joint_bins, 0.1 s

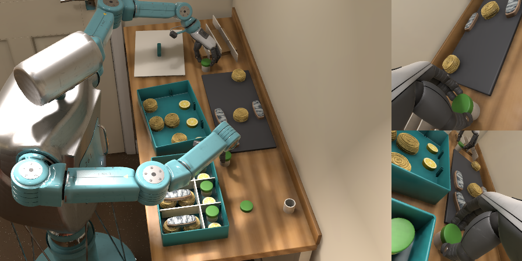R joints 88 -10 -86 47 98 -55 -35, 529 167 45, 1 0 -100, 8 100 0, 36, tips 15 22 124, 21 73 125, 4 73 125. L joints 106 96 -111 71 123 -49 -51, 405 645 46, 1 -1 -100, -98 22 -1, 35, tips 15 -22 124, 21 -72 126, 4 -72 125. Torso joints 276. Base. Camera 603 -1042 1386, -10 69 -71, 99 14 0

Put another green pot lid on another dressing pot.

128 127 127 128 127 128 130 57 128 128 128 128 128 128 128 128 128 128 127 127 127 129 128 127 54 128 128 128 128 128 128 128 128 128 128 128 128 128
